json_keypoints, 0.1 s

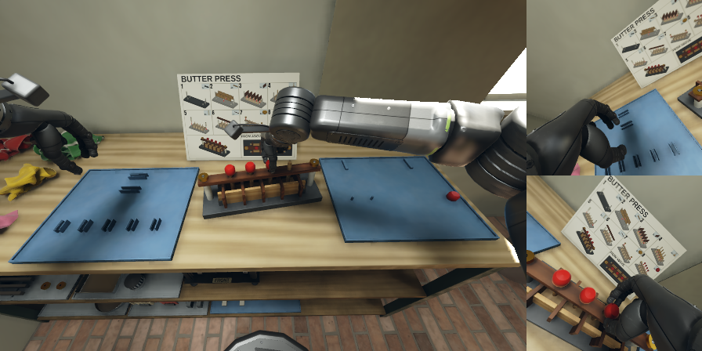R 553 36 137, 0 0 -100, 96 27 0, 25, tips 14 25 124, 25 64 126, 6 67 125, -10 42 59, -21 41 54. L 418 416 238, 0 0 -100, -97 -26 0, 36, tips 15 -21 124, 24 -72 126, 7 -72 125, -10 -40 66, -21 -39 59. Base. Head 6 37. Camera 153 11 498, 69 8 -72, 10 -100 -1
{"right": {"points": [553.5, 36.5, 256.6, 531.5, 30.0, 136.7, 574.8, 42.2, 136.6], "thumb": [14.3, 25.4, 124.5], "index": [24.5, 64.2, 126.3], "middle": [6.2, 66.7, 125.3], "ring": [-9.7, 42.1, 59.4], "little": [-21.2, 40.7, 53.6]}, "left": {"points": [417.4, 416.1, 358.0, 390.5, 408.2, 238.0, 444.7, 422.8, 238.0], "thumb": [15.2, -21.2, 124.5], "index": [23.6, -72.2, 125.6], "middle": [6.7, -72.4, 125.3], "ring": [-9.7, -40.1, 66.0], "little": [-21.4, -39.3, 59.3]}, "base": [0.0, 0.0, 0.000], "head": [0.100, 0.648]}

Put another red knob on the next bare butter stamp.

{"right": {"points": [553.5, 36.5, 256.6, 527.5, 28.8, 136.7, 578.9, 43.2, 136.5], "thumb": [14.3, 20.4, 124.5], "index": [24.5, 71.2, 126.3], "middle": [6.2, 71.7, 125.3], "ring": [-9.8, 42.2, 59.5], "little": [-21.2, 40.7, 54.6]}, "left": {"points": [417.4, 415.8, 358.1, 390.5, 408.0, 238.1, 444.6, 422.6, 238.2], "thumb": [14.9, -20.9, 124.5], "index": [24.3, -72.7, 125.6], "middle": [6.7, -72.5, 125.3], "ring": [-9.7, -40.1, 65.6], "little": [-21.3, -39.3, 59.3]}, "base": [0.1, 0.0, 0.000]}
